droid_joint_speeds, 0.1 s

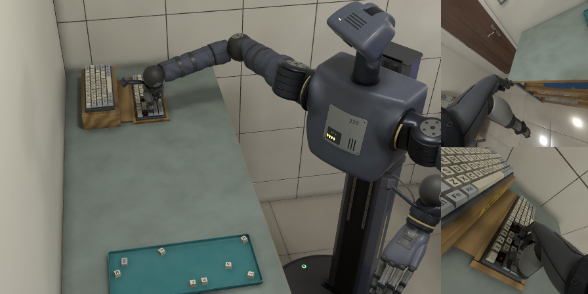R joints 108 115 -116 88 47 -90 106, 172 -769 24, 0 0 -100, -61 -79 0, 6, tips 18 32 107, 18 62 108, 7 44 73, -10 40 63, -22 39 56. L joints 78 83 -57 125 77 -80 41, 460 351 223, 0 0 -100, -100 0 0, 96, tips 15 12 123, 21 -106 124, 4 -106 125, -13 -107 122, -28 -104 102. Torso joints 679. Base. Camera 1396 694 1284, -59 -54 -61, -68 74 1

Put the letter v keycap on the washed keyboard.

[-0.07, 0.03, 0.27, 0.17, 0.00, -0.19, -0.11, 0.94, 0.000, 0.000, 0.000, 0.000, 0.000, 0.000, 0.000, 0.000, 0.000, 0.000, -0.001, 0.012, 0.004, 0.000, 0.011, 0.00, 0.01, 0.00, 0.00, 0.00, 0.01, -0.01, 0.00, 0.000, 0.000, 0.000, 0.000, 0.000, 0.000, 0.000, 0.000, 0.000, 0.000, 0.000, 0.000, 0.000, 0.000, 0.000, 0.000, 0.000, 0.000, 0.00]
